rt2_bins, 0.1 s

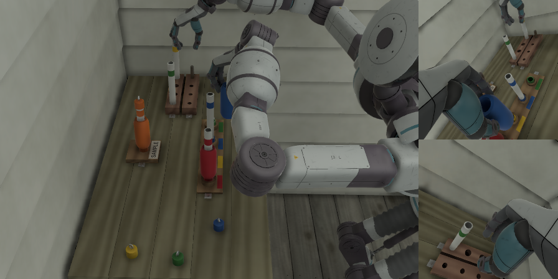R 791 -583 282, -1 1 -100, 99 -12 -1, 43, tips 22 26 153, 33 90 155, 9 90 155. L 623 -165 337, -1 1 -100, -83 55 1, 48, tips 21 -22 153, 33 -90 155, 9 -90 154. Base. Camera 625 1314 1240, 3 -80 -60, -100 -4 0

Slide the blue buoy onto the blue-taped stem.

0 135 110 126 128 127 123 161 128 128 128 128 128 128 128 128 128 136 114 135 128 128 131 183 128 128 128 128 128 128 128 128 128 128 128 128
